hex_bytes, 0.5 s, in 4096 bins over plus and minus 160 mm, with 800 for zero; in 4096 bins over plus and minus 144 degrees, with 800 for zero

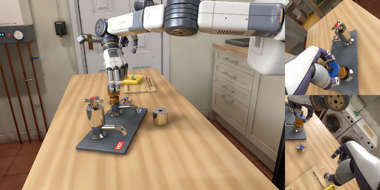R -73 166 1021, 0 100 0, -86 0 -51, 30, tips 15 15 124, 15 77 125, 6 44 74, -10 40 66, -22 39 60. L -116 251 761, 0 100 1, -32 -1 95, 34, tips 15 -20 124, 24 -70 125, 6 -70 125, -10 -43 56, -22 -42 51. Base. Camera 368, -1 35 94, 100 4 0

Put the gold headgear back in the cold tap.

800800800800800800AF68008008008008008008008008008008008008008008008097EF865800800800CBE800800800800800800800800800800800800800800800800800800
